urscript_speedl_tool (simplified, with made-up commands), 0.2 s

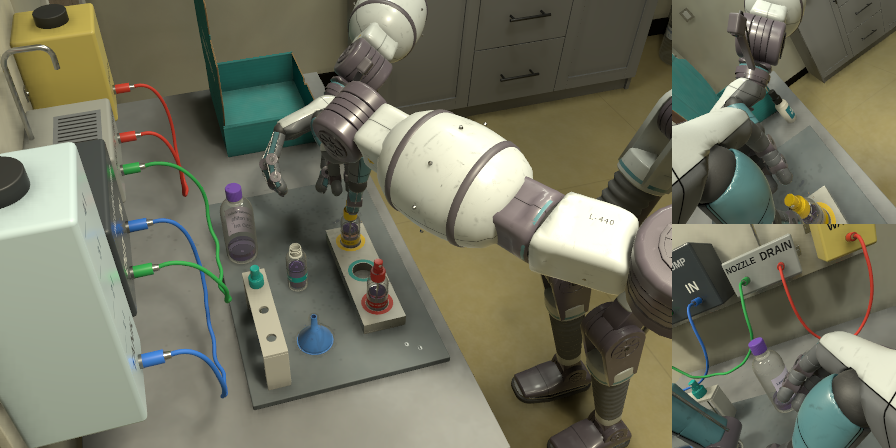R -76 783 966, 1 60 -80, -100 -1 -2, 49, tips 21 23 153, 30 93 154, 6 93 155. L 8 757 902, 0 100 0, 21 0 -98, 32, tips 21 -32 153, 29 -84 155, 5 -84 155. Base. Camera 901, -1 67 74, 100 2 0

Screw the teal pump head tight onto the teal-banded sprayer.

right: speedl(in_tool([0.073, 0.031, 0.185, -0.12, 0.25, 0.09]), a=5)
right: rq_move(149)
right: set_thumb([0.000, 0.000, 0.000])
right: set_index([0.000, 0.000, 0.000])
right: set_middle([0.000, 0.000, 0.000])
left: speedl(in_tool([-0.079, 0.047, -0.045, 0.03, 0.01, -0.82]), a=5)
left: rq_move(186)
left: set_thumb([0.000, 0.000, 0.000])
left: set_index([0.000, 0.000, 0.000])
left: set_middle([0.000, 0.000, 0.000])
set_base([0.000, 0.000, 0.00])
